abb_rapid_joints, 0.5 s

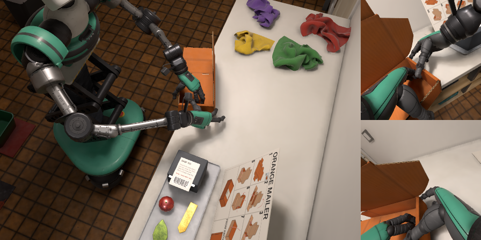R joints 69 38 -69 75 98 -35 42, 640 -46 863, -14 84 -53, 98 2 -22, 96, tips 26 -26 117, 20 91 128, 4 132 119, -10 38 113, -18 34 83. L joints 48 17 -46 98 27 -76 50, 552 -30 838, -7 -30 -95, -99 11 3, 95, tips 16 8 122, 21 -97 126, 4 -106 125, -13 -107 122, -28 -104 102. Torso joints 214. Base. Camera 819 -864 2073, -18 51 -84, 94 34 0
T_ROB_R: MoveAbsJ [69.1,37.8,-68.9,75.1,98.1,-35.3,41.6], vmax, fine, tool0;
T_ROB_R: g_MoveTo 96.0;
T_ROB_R: Set_thumb [25.7,-25.6,116.7];
T_ROB_R: Set_index [20.0,91.1,127.6];
T_ROB_R: Set_middle [4.2,132.2,118.6];
T_ROB_R: Set_ring [-10.0,37.6,113.0];
T_ROB_R: Set_little [-17.7,34.0,83.2];
T_ROB_L: MoveAbsJ [48.2,16.9,-46.2,98.1,27.1,-75.9,50.1], vmax, fine, tool0;
T_ROB_L: g_MoveTo 94.7;
T_ROB_L: Set_thumb [16.2,8.2,122.2];
T_ROB_L: Set_index [21.3,-96.5,126.0];
T_ROB_L: Set_middle [4.0,-106.4,125.3];
T_ROB_L: Set_ring [-12.5,-106.9,121.5];
T_ROB_L: Set_little [-27.9,-104.4,102.2];
Set_torso [214.0];
Set_base [0.0,0.0,0.0];

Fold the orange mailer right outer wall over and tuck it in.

T_ROB_R: MoveAbsJ [69.0,37.7,-68.9,75.1,98.2,-35.4,41.4], vmax, fine, tool0;
T_ROB_R: Set_thumb [25.5,-25.8,116.6];
T_ROB_R: Set_index [22.3,94.3,126.0];
T_ROB_R: Set_ring [-10.0,36.1,111.4];
T_ROB_R: Set_little [-18.0,34.4,83.5];
T_ROB_L: MoveAbsJ [48.3,16.9,-46.1,97.9,27.3,-75.8,49.9], vmax, fine, tool0;
T_ROB_L: g_MoveTo 94.9;
T_ROB_L: Set_thumb [15.4,7.6,122.3];
T_ROB_L: Set_index [21.5,-101.9,124.7];
T_ROB_L: Set_middle [4.1,-106.7,125.4];
T_ROB_L: Set_ring [-12.5,-107.1,121.5];
T_ROB_L: Set_little [-28.1,-103.8,102.6];
Set_base [-0.1,-0.1,0.0];
